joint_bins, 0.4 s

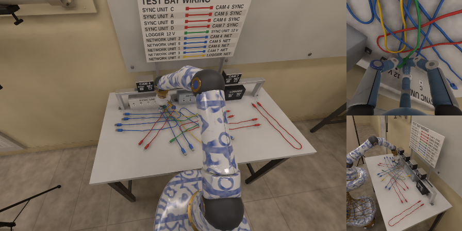R joints 5 49 28 84 -41 40 -56, 662 113 852, 30 -2 -95, -11 99 -6, 7, tips 0 -13 146, 9 8 142, -4 9 144. Torso joints 503. Base. Head -8 50. Camera 17 140 1523, 64 -9 -77, -14 -99 0

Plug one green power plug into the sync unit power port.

125 134 127 119 127 130 127 0 128 128 128 128 128 128 128 128 128 128 128 128 128 128 128
